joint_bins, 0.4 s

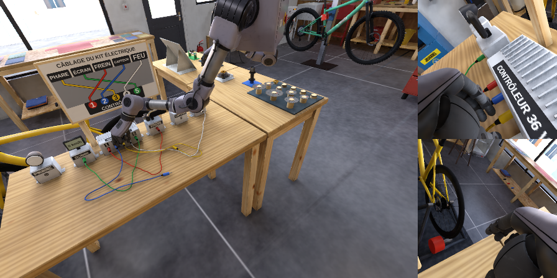R joints -12 26 133 18 -82 18, 400 -330 214, 0 2 -100, 100 0 0, 96, tips 15 -12 123, 26 106 124, 5 106 125, -16 106 122, -40 102 103. L joints 20 8 64 -25 -67 68, 553 432 63, 1 -2 -100, -45 -89 1, 23, tips 15 -28 125, 22 -66 126, 5 -66 125, -11 -40 65, -27 -38 59. Torso joints 619. Base. Camera -201 920 672, 36 -68 -63, -91 -42 -7

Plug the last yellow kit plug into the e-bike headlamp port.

128 128 128 128 128 128 255 128 128 128 128 128 128 128 128 128 128 128 128 128 128 128 80 129 204 124 73 161 62 128 128 128 128 128 128 128 129 128 128 128 129 128 128 128 128 128 128 128
